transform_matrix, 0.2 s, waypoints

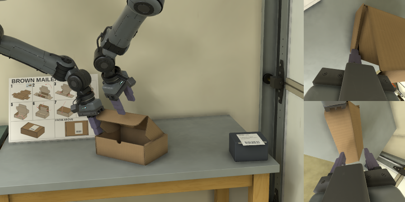R 485 -160 1034, 50 4 -87, 86 6 50, 60. L 487 -11 909, 19 -19 -96, 5 -98 20, 0. Base. Camera -722 -1225 1471, 76 60 -26, 61 -79 -3
right matrix: -0.074 0.864 0.497 0.485 0.997 0.064 0.037 -0.160 0.000 0.499 -0.867 1.034; gripper: 0.060
left matrix: 0.980 0.054 0.193 0.487 0.091 -0.978 -0.186 -0.011 0.179 0.200 -0.963 0.909; gripper: 0.000
base: 0.000 0.000 0.000

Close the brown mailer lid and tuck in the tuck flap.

right matrix: -0.074 0.865 0.497 0.483 0.997 0.064 0.037 -0.161 0.000 0.498 -0.867 1.026
left matrix: 0.981 0.058 0.185 0.483 0.091 -0.980 -0.177 -0.009 0.171 0.190 -0.967 0.901
